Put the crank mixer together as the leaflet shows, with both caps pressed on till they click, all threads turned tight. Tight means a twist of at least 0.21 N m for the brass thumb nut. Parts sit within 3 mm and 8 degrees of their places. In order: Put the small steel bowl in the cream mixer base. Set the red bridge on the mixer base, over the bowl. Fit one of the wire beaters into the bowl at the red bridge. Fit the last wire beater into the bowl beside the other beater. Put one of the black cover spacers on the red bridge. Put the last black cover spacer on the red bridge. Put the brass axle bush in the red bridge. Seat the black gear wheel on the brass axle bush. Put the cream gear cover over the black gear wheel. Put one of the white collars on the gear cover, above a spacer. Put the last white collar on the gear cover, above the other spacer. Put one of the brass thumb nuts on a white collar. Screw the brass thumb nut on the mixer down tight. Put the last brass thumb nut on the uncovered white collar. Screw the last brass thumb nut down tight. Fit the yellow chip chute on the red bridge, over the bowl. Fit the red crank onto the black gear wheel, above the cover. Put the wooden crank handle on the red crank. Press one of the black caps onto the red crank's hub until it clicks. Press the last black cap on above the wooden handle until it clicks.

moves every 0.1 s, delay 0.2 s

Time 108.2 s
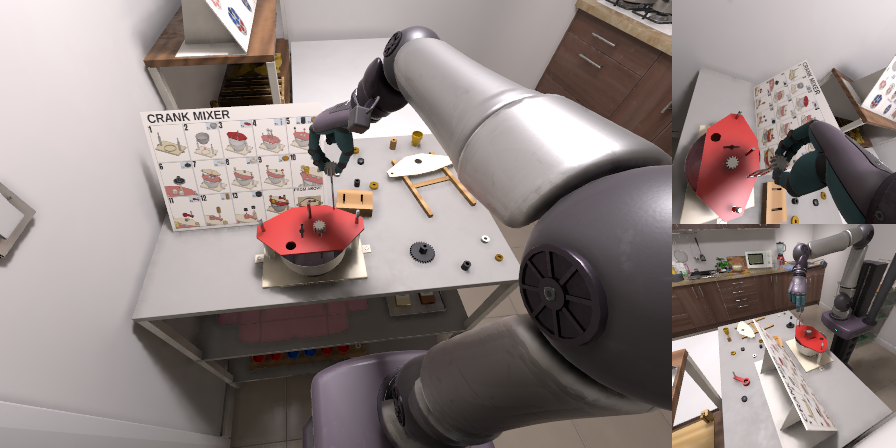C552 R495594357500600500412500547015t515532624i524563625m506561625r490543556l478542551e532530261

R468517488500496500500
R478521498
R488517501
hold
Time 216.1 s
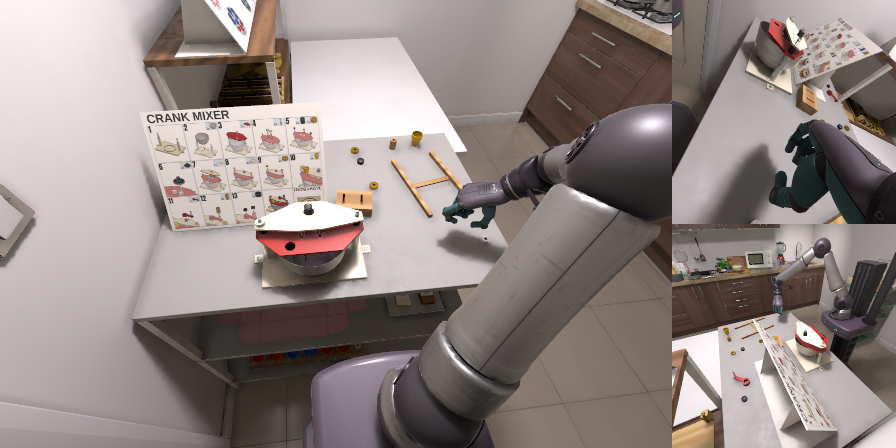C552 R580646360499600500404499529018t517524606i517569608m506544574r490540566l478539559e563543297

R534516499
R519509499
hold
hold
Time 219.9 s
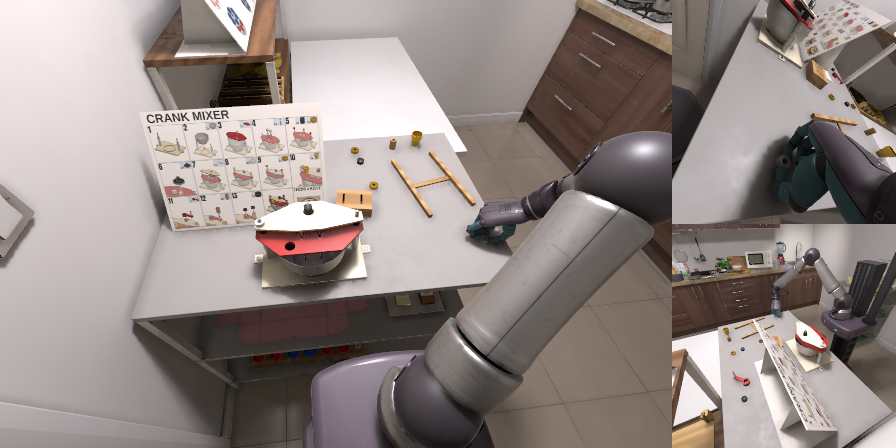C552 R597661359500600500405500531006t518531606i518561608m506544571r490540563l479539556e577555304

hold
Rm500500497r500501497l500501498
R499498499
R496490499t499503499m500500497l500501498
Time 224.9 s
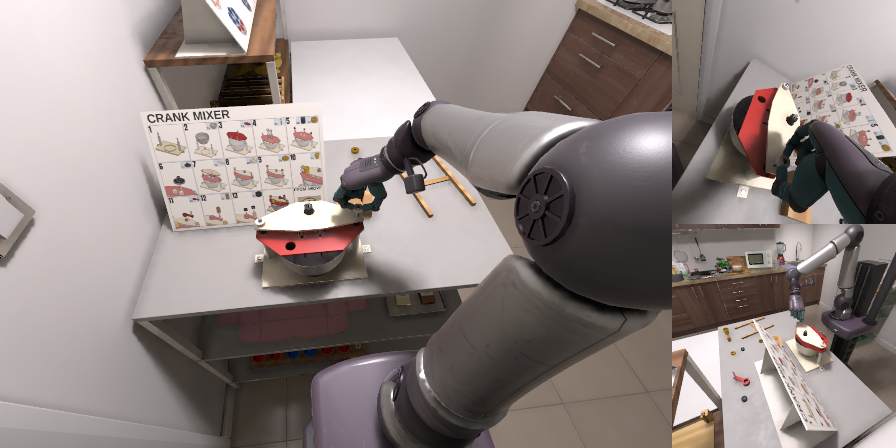C552 R511621353500600500402500518006t518532606i518561608m506545563r490543556l478542551e536531273

R501507499
R501507499
R501507499
R501507499
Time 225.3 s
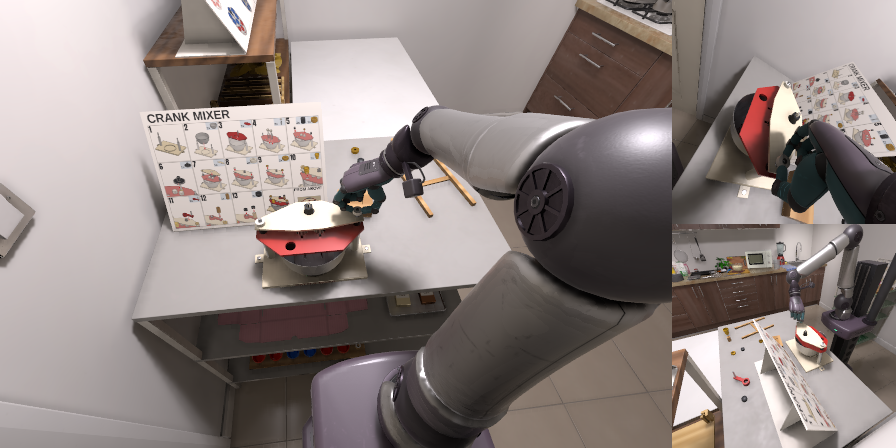C552 R511623353500600500402500518006t518532606i518561608m506545563r490543556l478542551e536531274

R501506499
R500505499t500501499i500497499
Rt499500500i500499500
Rt500498501i500502500
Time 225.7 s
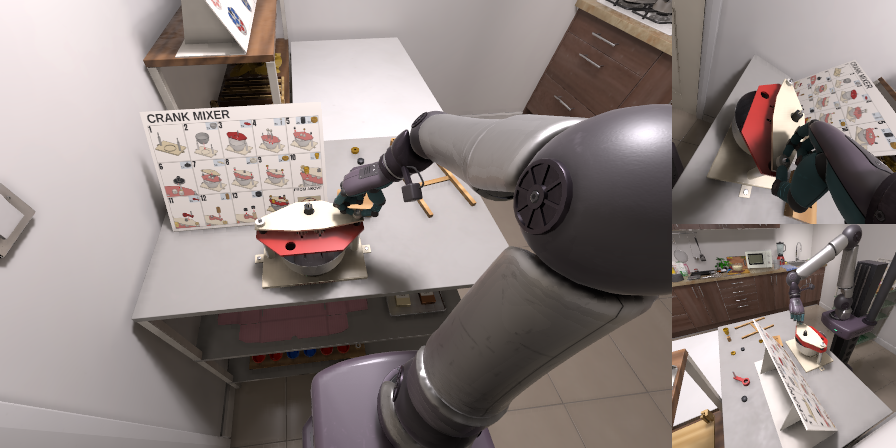C552 R511625353500600500402500518006t518532606i518561608m506545563r490543556l478542551e537531275

Rt500495500i500504499
Rt500494499i500507499m500499503r500499502l500499501
Ri499506500m500499507r500496504l501497503
Rt499499500i499503500m500498507r500499505l501498505
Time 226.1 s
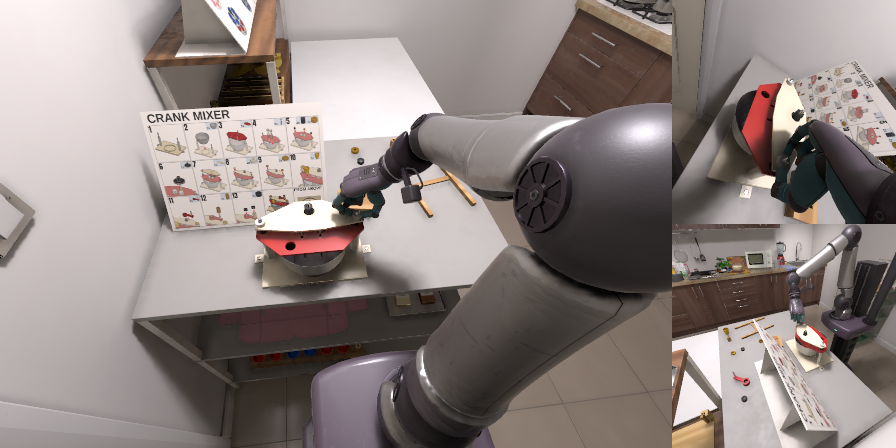C552 R511626353500600500402500518011t518528607i518564608m506545563r490543556l478542551e537531275

Rm500499507r500499503
Rm500500505r500501505l500500502
Rl500500502
hold
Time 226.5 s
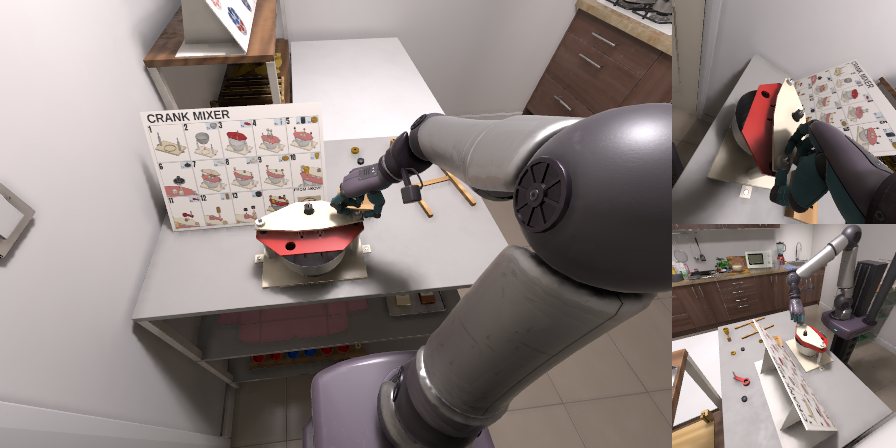C552 R511626353500600500402500518015t517526606i517568608m506543571r490541561l479539556e537531275

Rr500500502
Rl500500502
hold
Rr500499501
R501496499l501500501
R501488500r500499501
R502485503
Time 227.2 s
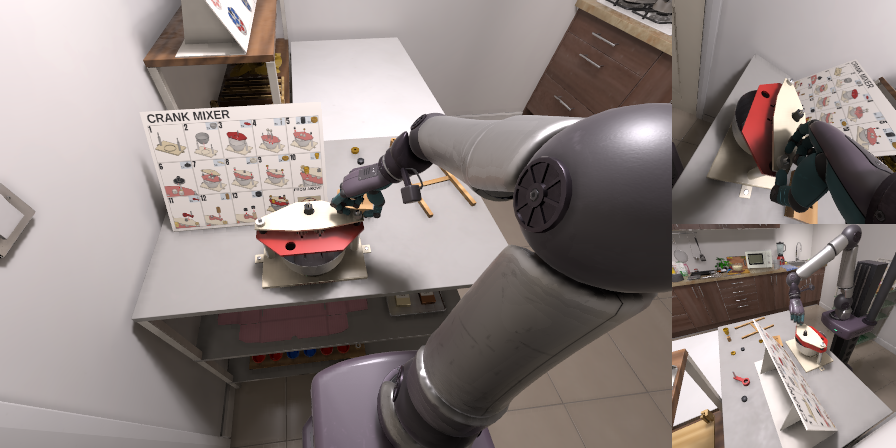C552 R511626353500600500402500518015t517526606i517568608m506543574r490541565l478539559e537531275

R504488509
R507495517500501501500
R510502527500502501500
R511510533
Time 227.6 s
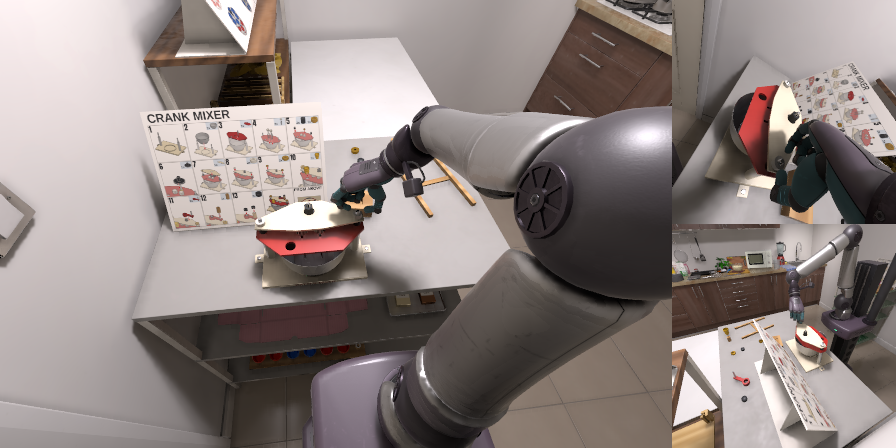C552 R511623354500600500402500518015t517526606i517568608m506543574r490540566l479539559e537531275

R511521534500502500500
R509527531500502500500
R508527525
R505520517501502500500
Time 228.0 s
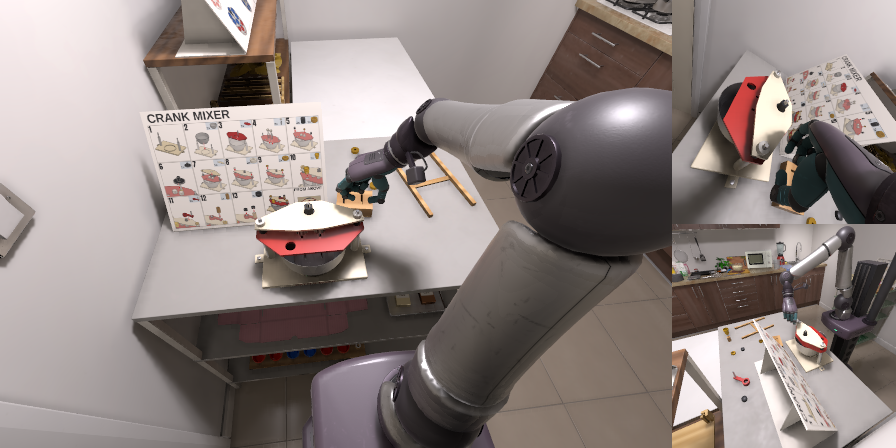C552 R514625363499600500402499519015t517526606i517568608m506543574r490540566l479539559e540533283

hold
hold
hold
hold
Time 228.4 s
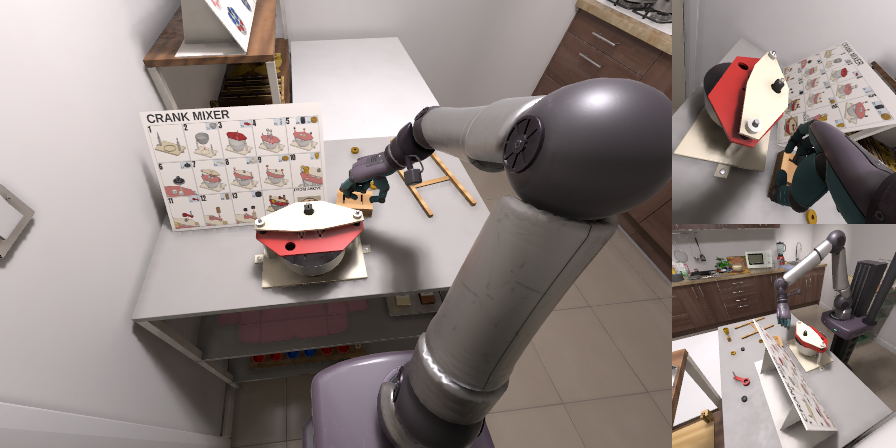C552 R516632370499600500402499521015t517526606i517568608m506543574r490540566l479539559e543536292

hold
Rt501499501i500501502m500500501
Rt501494509i500508511m499501512
Rt501482516i502522517m498510532
Rt499470516i502532514m499538547
Rt500469508i505528505m501559538
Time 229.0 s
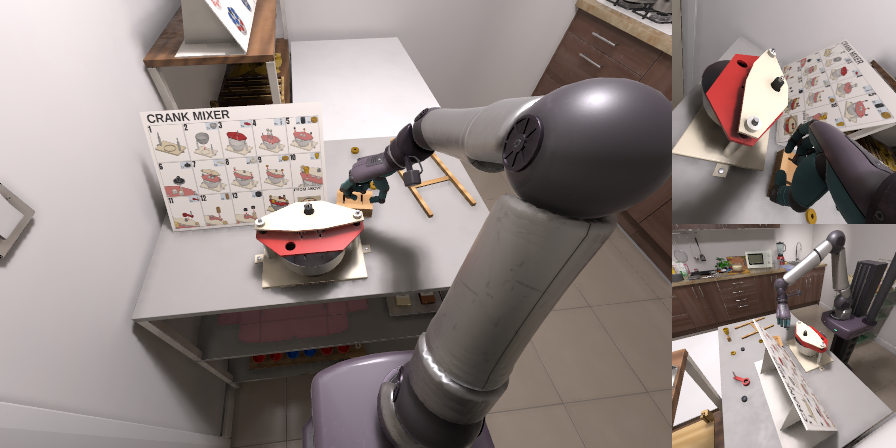C552 R516632370499600500402499522017t517525609i517570611m506543576r490540566l479539559e543536292

Rt498479501i506515499m502546519
Rt498491499m502527503
Rt498496499m500512500
hold
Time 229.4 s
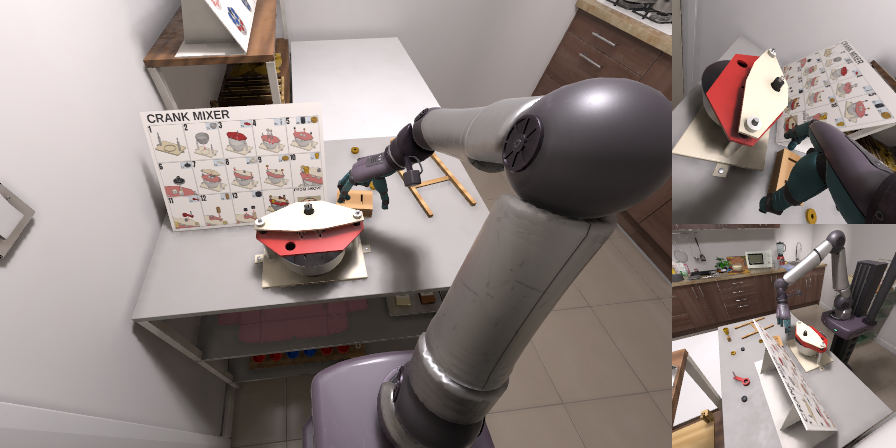C552 R516632370499600500402499522093t517492624i521604625m506595626r490540566l479539559e543536292

Ri500501500m500504500
hold
hold
hold
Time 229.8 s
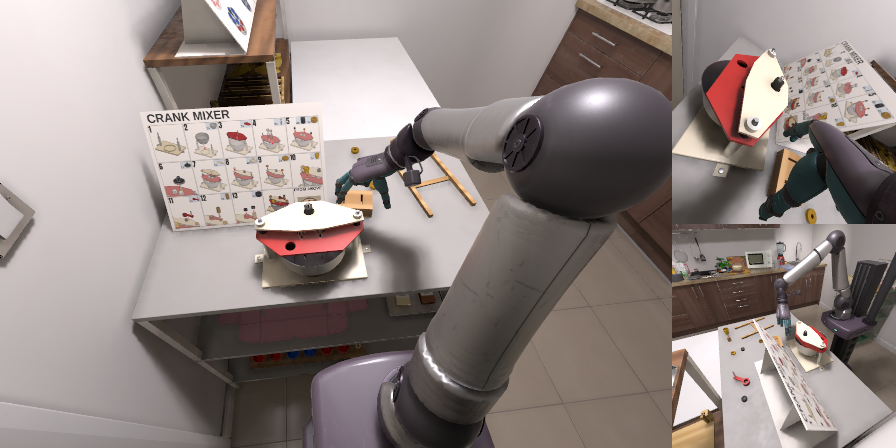C552 R516632370499600500402499522096t515488623i524606624m506606626r490540566l479539559e543536292

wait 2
R501500500t500502501i500497501m500499500
R502501504t500517501i500485501m500488500
R504503510t500516501
R506505517500501500500t500513501i500488500m500488500
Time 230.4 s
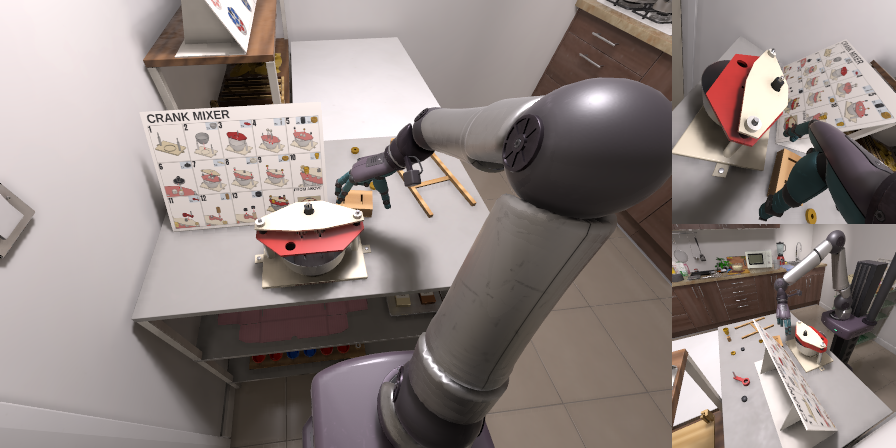C552 R516632370499600500402499522096t515489623i524605625m506605625r490540566l479539559e543536292

R508507523500502500500i500489500m500488500
R510510528t500506499i500488500m500488500
R511511532500502500500t500500498i500488500m500488500
R511512534500502500500t500505499i500489500m500488500
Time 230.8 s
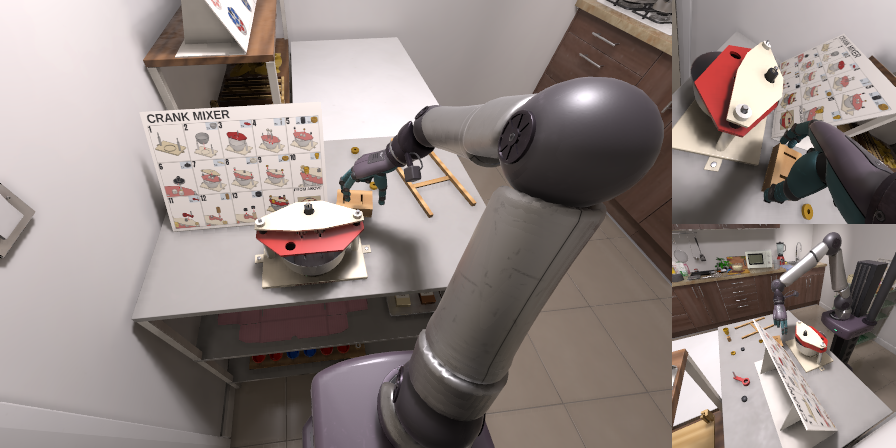C552 R518634376499600500403499523067t515505626i524586626m506589625r490540566l479539559e545538296

R511511534500503500500t500509500i500495500m500493500
R511511535i500496500m500495500
R511511535500503499500t500510500m500497500
R511512535t500500499i500497500
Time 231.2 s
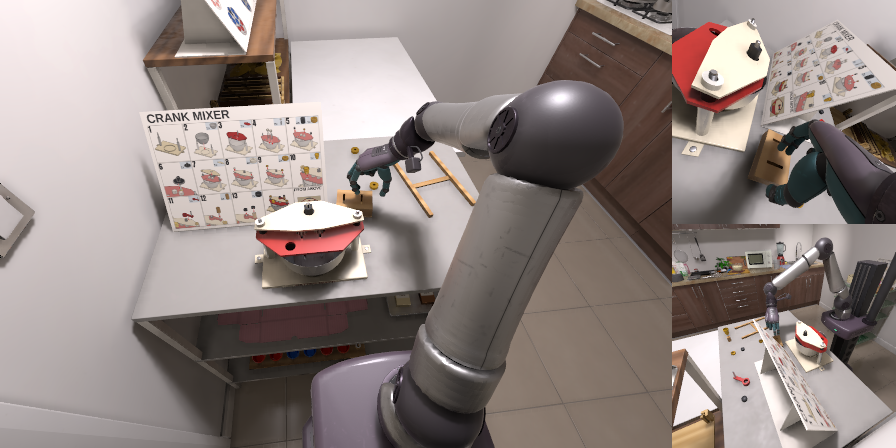C552 R521638386499600500403500525048t515512625i524574626m506576625r490540566l479539559e548543305

R511512534501503499500t500505499i500496499m500494499r500500498l500500498
R510513533t500502500i500499500m500499500r500501500l500500501
R510513532501502500500t500507499i500498499m500498499r500500499l500500499
R509513529500502500500t500501500i500501500m500501500r500500501l500500501
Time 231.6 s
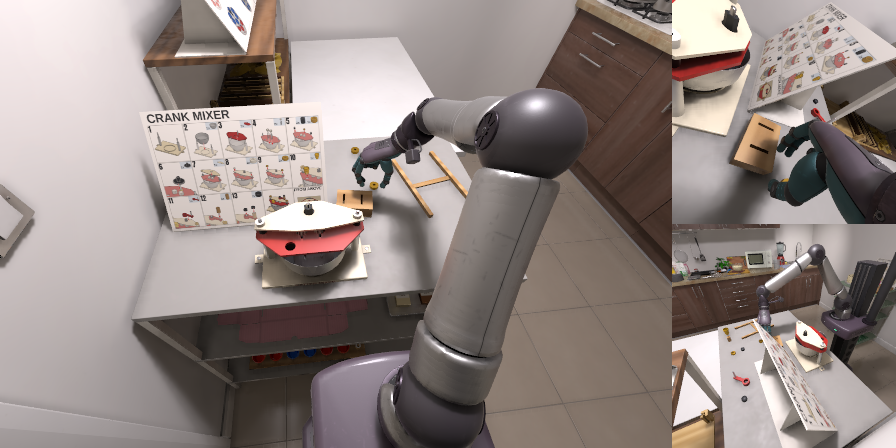C552 R525642397500600499404500528039t515518624i524571625m506571625r490540565l479539559e550549314

R508512526500502500500t500501500i500502500m500501500
R506509520
R505507514
R503504508501501500500
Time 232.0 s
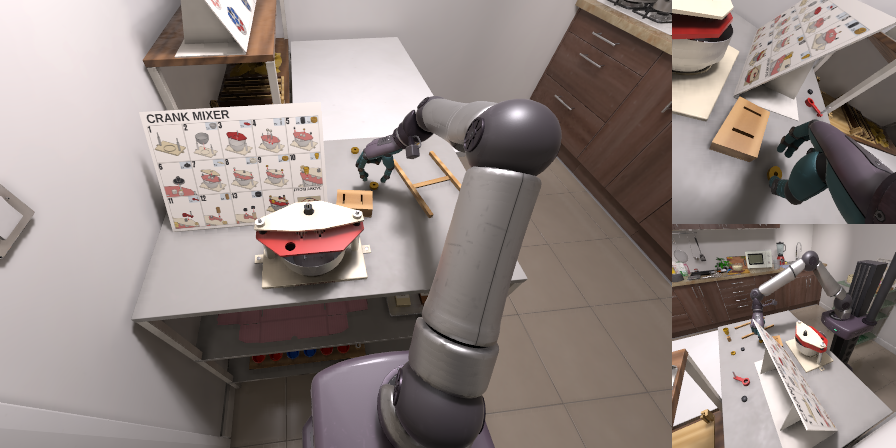C552 R528646406500600499404500530036t515521624i524572625m506572625r490540566l479539559e551556321

hold
hold
hold
hold
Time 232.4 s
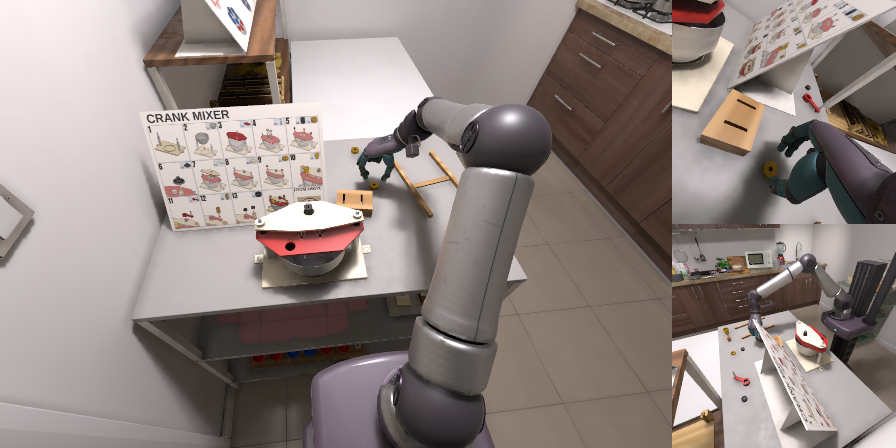C552 R529647409500600500405500530037t515521624i524573625m506572625r490540566l479539559e552559324

R501506499
R501512500
R501518500e499508508
R500520500
R500518499
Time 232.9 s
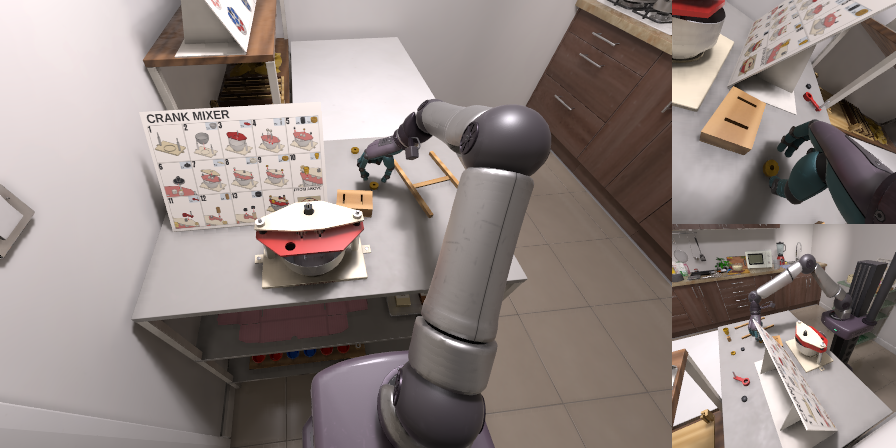C552 R529650409500600500405500531037t515521624i524573625m506572625r490540566l479539559e552559325

R500515499
R501510499
hold
hold
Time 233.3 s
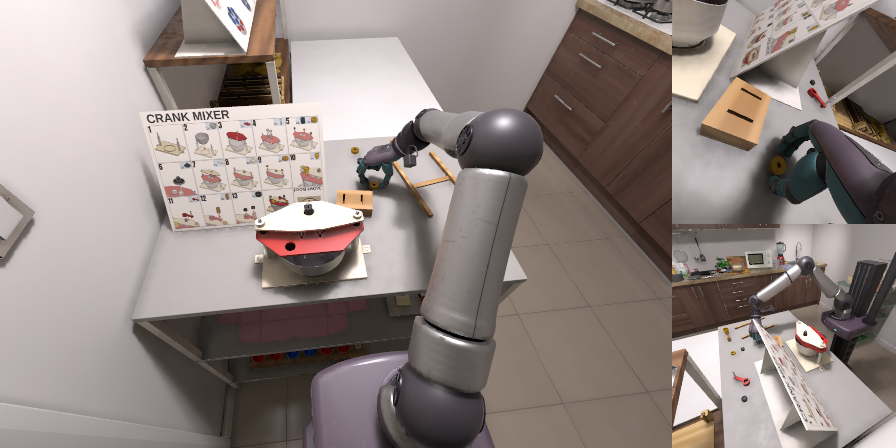C552 R529655409500600500405500530037t515521624i524573625m506572625r490540566l479539559e552562327

hold
Rt500505500i500496500m500496500
hold
Ri500496500m500495500
Rt500504500i500496500m500495500
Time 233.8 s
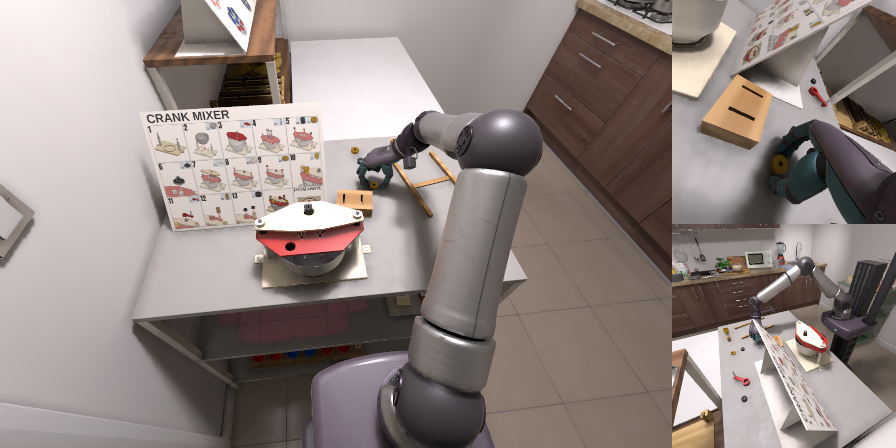C552 R529656410500600500405500531036t515521624i524572625m506572625r490540566l479539559e552562327

Rt500504500i500496500
Rt500504500i500496500m500495500
Rt500504500i500496500m500495500
Rt500500499i500501500m500495500
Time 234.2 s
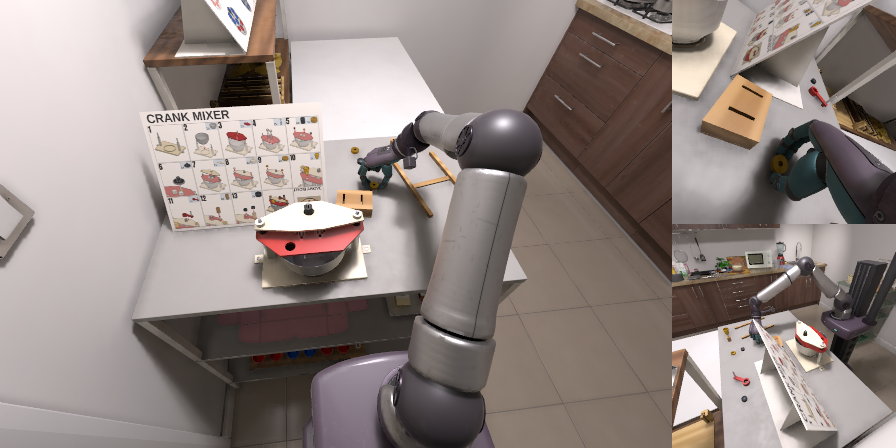C552 R529656410500600500405500531025t515526624i524567625m506566625r490540566l479539559e552562327

Rt500504499i500499500m500499499
Rt501509498i499497499m500499498r500500497l500501498
Ri499497499l501500497
Rt500506499r500500497
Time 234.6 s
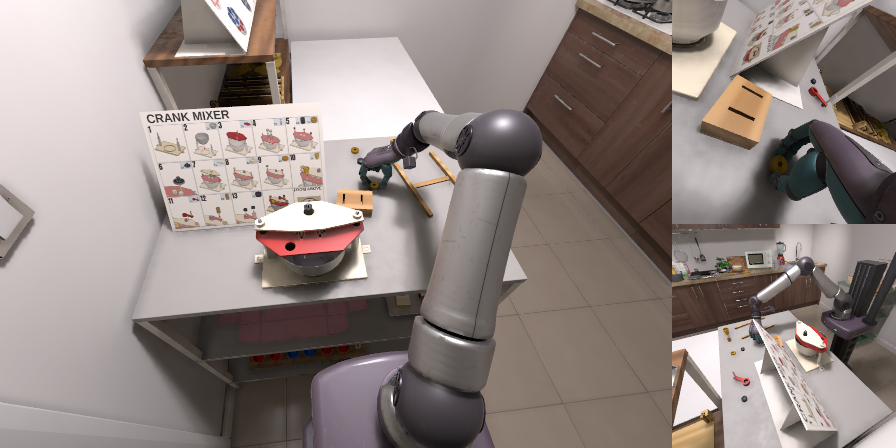C552 R529656410500600500405500531023t515526624i524566625m506562626r490540566l479539559e552562327

Rm500498500r500500497l501501498
Rr500500497l500500498
Rl500500498
Rr500500497l500500498
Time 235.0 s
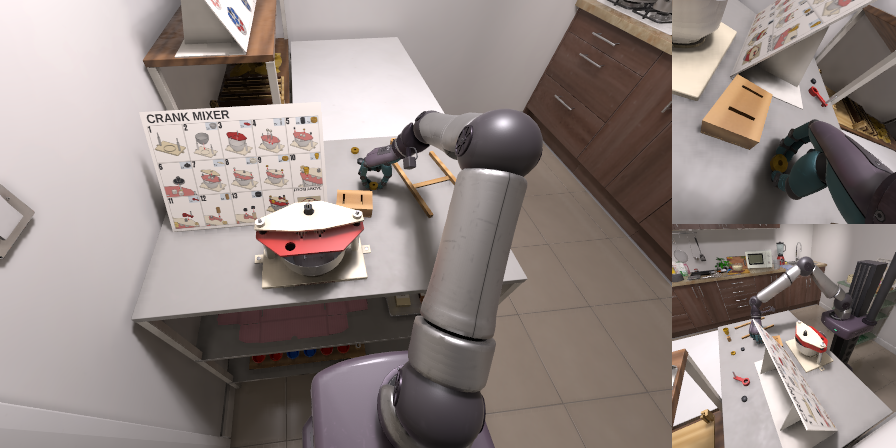C552 R529656409500600500405500531021t515529624i523566625m506564625r490540563l479539556e552562327

hold
R500498499
R499489497m500498499r500501499l500501499
R498477493
R495463481500501501500t501506499i500496500m500497499l500501499
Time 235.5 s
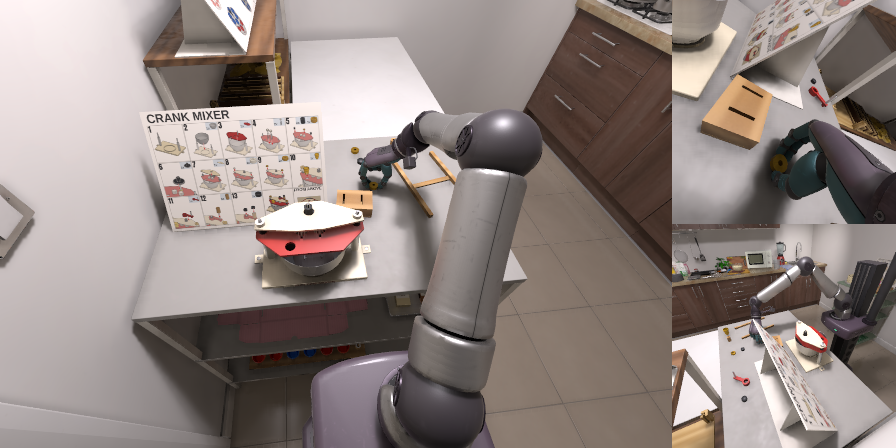C552 R529656409500600500405500531021t515529624i523566625m506563625r490540559l479540554e552562327

R491454469500502501500i500496499r499501499
R488451457500503500500
R485452449500503500500
R484455444500504500500t501508498i499496499r500501499
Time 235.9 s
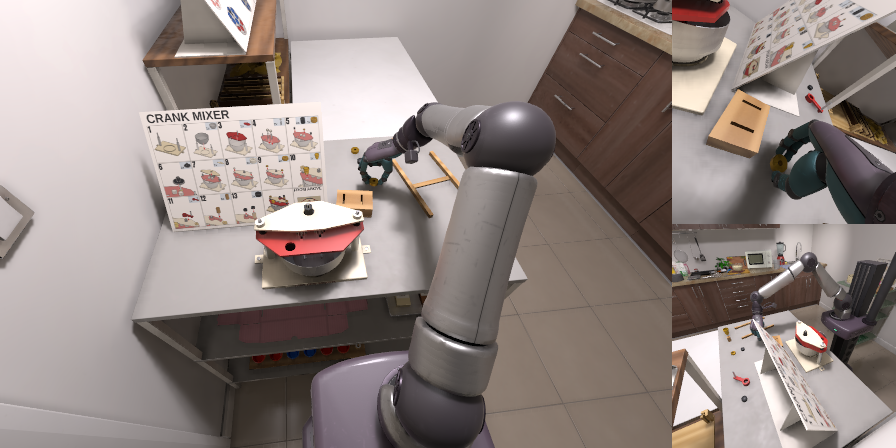C552 R528648405500600500405500531021t515529624i524566626m506563625r490541558l478541553e551556321

R484457441t501509498i499495499m500497499l500500499
R484459440499503500500t501510498m500496499r500501499
R483459440499503500500r500501499l500501499
R484460440499504500500i499494499r500501499
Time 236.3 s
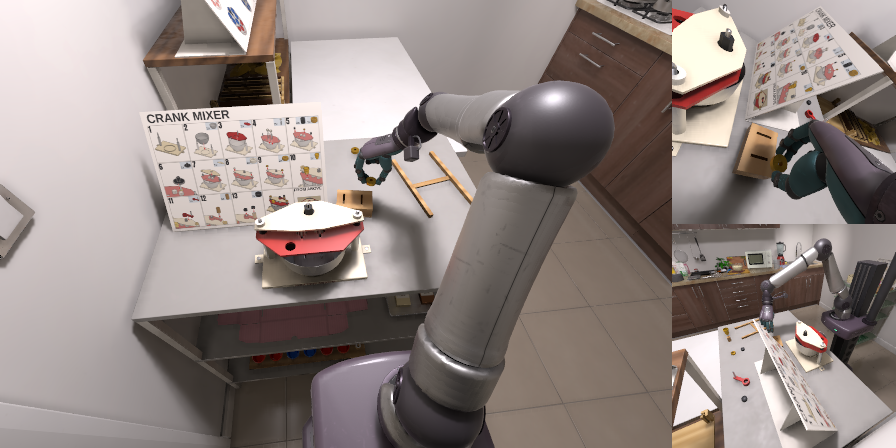C552 R523633390500600501406500535021t515529624i524565625m506563625r490542557l478541552e547542304

R484460440500504500500
R484461440500504500500
R484465441499503500500
R486473449499503500500
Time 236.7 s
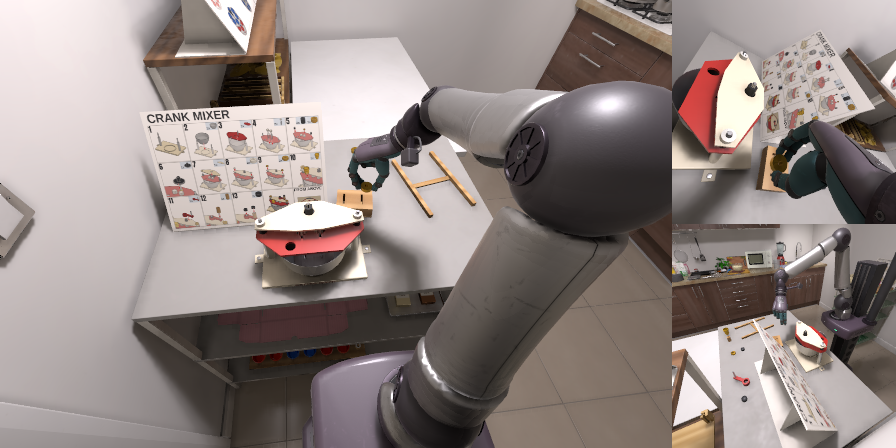C552 R517620371500600501408500539020t515529625i524565626m507563625r490543556l478542551e540533284

R489482460
R493491475
Rt501508498
R499498495t501507498i500496499m499497499
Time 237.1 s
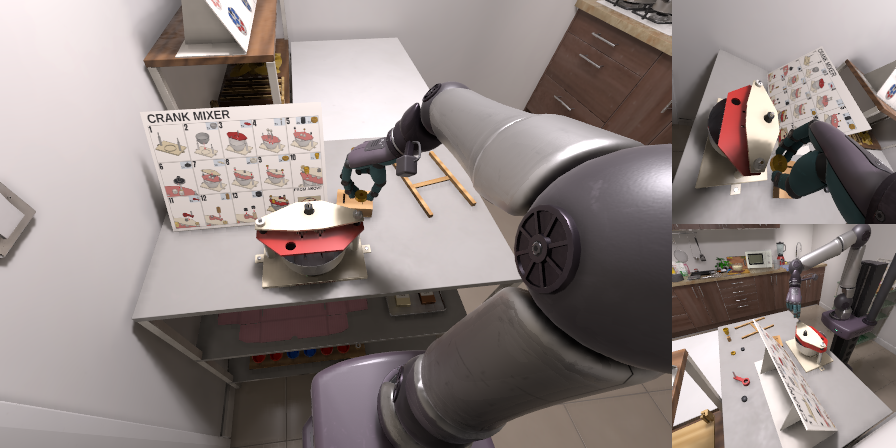C552 R512611356500600501409500542020t515529625i524565626m507563625r490543556l478542551e532530265

Rl501499500
Rr500499501
Rl501499501
R501500499
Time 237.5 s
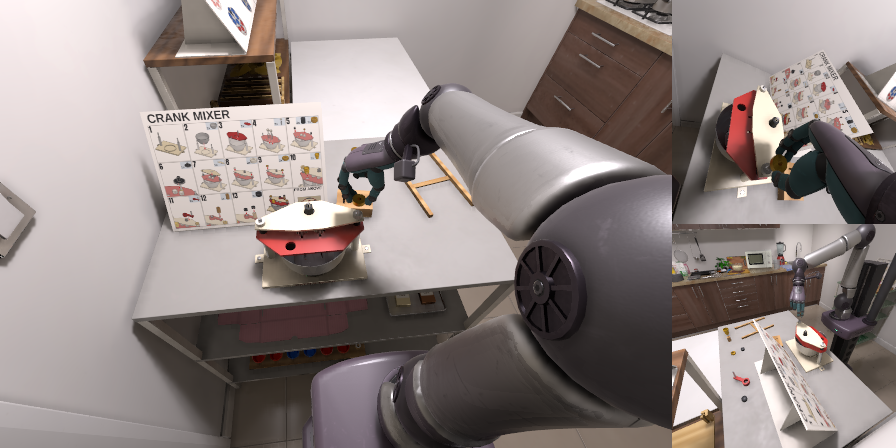C552 R511610352500600500409500542020t515529624i524565626m506563625r490543556l478542551e531530261

R501502499
R501504499
R500506500
R500507500
R500507500
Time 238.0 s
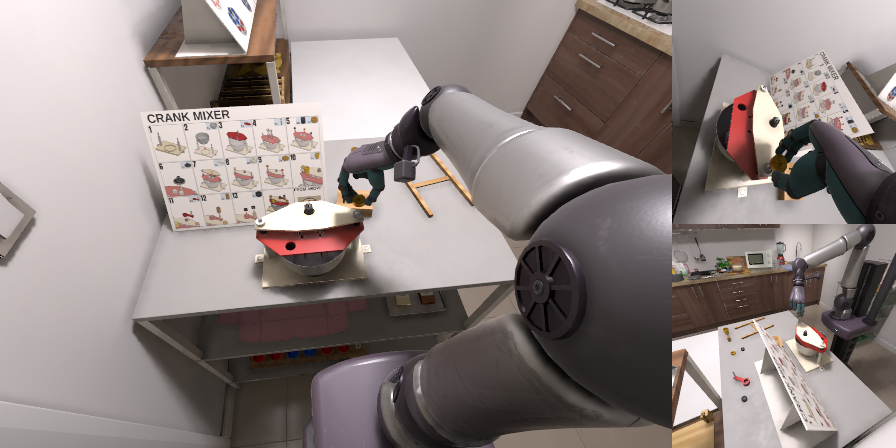C552 R511611352500600500409500542020t515529624i524565626m506563625r490542557l479541552e531530261

R501507500
R501507500
R501507500
R501507500
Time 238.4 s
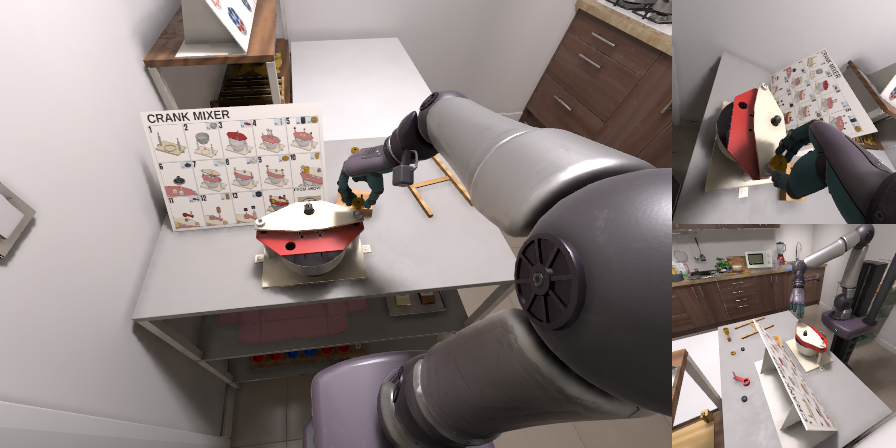C552 R511613352500600500409500542020t515529624i524565626m506563625r490542557l479541552e532530262

R500507500
R500507500
R500507499t502506499i499495499
R501507499
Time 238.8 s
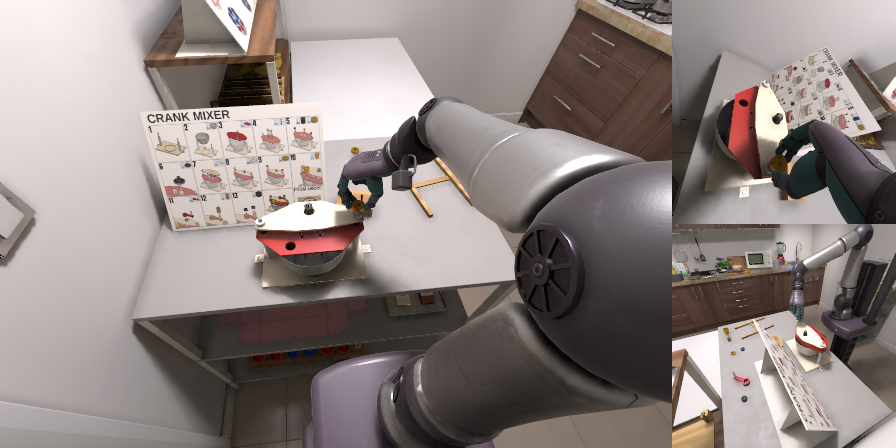C552 R511615353500600500409500542020t515529624i524565626m506563625r490542557l479541552e532530264

R501507499
hold
hold
hold
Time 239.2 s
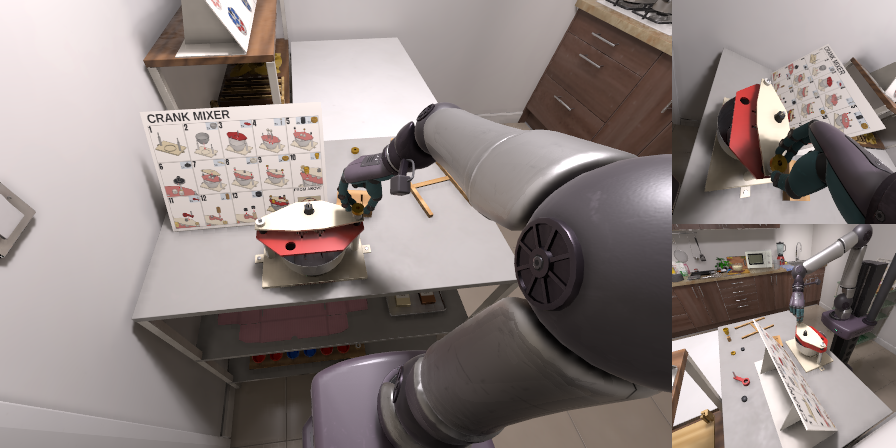C552 R511618353500600500409500542020t515529625i524565626m506562625r490542557l479541552e532530264

Rt501508498i499495498m501498499
hold
Rt501509498i499494498r500501499l500501499
Rt501507498i499495499m500498499
Rt500502500i500498500m500499500r500500499l500500499
Rt500499500i500501500m500501500r500499501l500499501
Rt500496500i500503500m500503500
Rt500495500i500505500m500505500
Rt500490500i500510500m500512500r500500502l501499502
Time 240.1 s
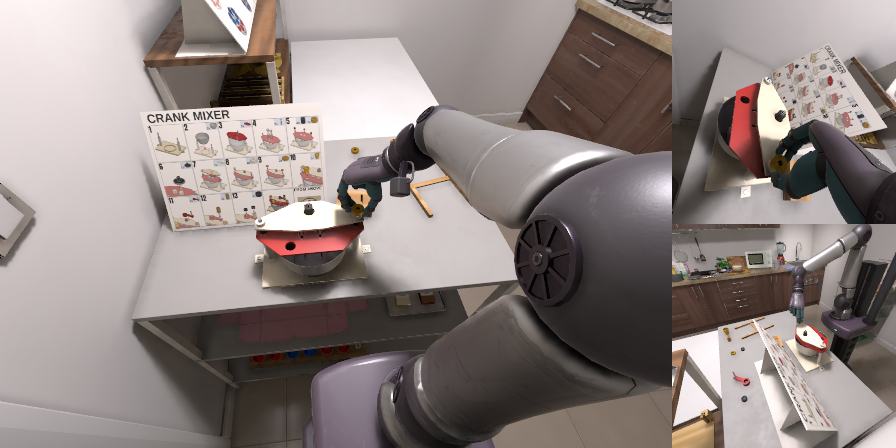C552 R511618353500600500409500542022t515528625i524566626m506563625r490542557l478541552e532530265

Rt500493500i500507500m500511500l501498503
Rt500496500i500504500m500507500r500499506l501499505
Rm500501500
Ri500499500r500500504l500500503
